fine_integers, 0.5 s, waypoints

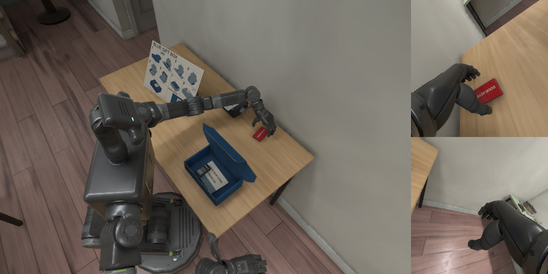R 424 -304 123, 20 3 -98, 97 11 21, 73, tips 15 3 124, 21 91 125, 4 91 125, -12 91 121, -27 92 108. L 621 342 52, 1 -1 -100, -70 71 -2, 87, tips 15 5 124, 21 -98 125, 4 -98 125, -13 -98 121, -27 -96 107. Base. Camera 277 -390 1091, 3 56 -83, 100 -7 -1
42377,-30394,12305,19927,22375,2347,7293,1541,291,12425,2104,9072,12512,431,9096,12507,-1250,9124,12147,-2715,9240,10805,62097,34200,5215,-11891,29019,-224,8747,1540,451,12402,2123,-9802,12515,356,-9788,12501,-1272,-9821,12139,-2711,-9576,10660,0,0,0

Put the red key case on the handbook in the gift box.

42370,-30376,12313,19924,22373,2368,7301,1535,351,12417,2100,9089,12510,435,9112,12509,-1243,9036,12168,-2718,9212,10831,62067,34280,4441,-11955,29009,-211,8513,1544,97,12403,2125,-9500,12517,359,-9489,12499,-1269,-9523,12137,-2742,-9475,10684,2,-7,1
